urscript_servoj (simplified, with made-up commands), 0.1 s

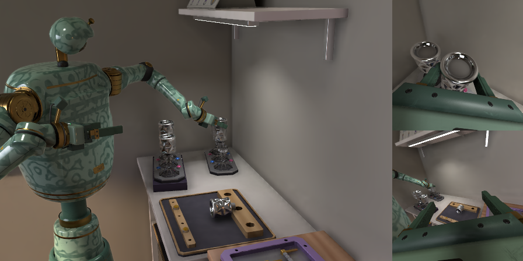R joints 9 55 16 124 -76 68 -66, 393 -239 459, 39 92 -9, 92 -38 12, 110. L joints 84 99 -116 107 26 -68 -47, 338 697 201, 43 75 -50, 87 -50 0, 71. Torso joints 447. Base. Camera 1095 -1107 784, -42 86 -30, 90 43 -3
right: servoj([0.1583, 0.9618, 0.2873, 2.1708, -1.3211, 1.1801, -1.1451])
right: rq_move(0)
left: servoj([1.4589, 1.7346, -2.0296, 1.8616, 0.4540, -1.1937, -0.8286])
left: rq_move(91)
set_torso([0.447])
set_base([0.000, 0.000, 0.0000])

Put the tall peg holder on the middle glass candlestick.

left: servoj([1.4585, 1.7335, -2.0299, 1.8608, 0.4540, -1.1939, -0.8278])
left: rq_move(63)
set_base([0.000, 0.000, 0.0002])
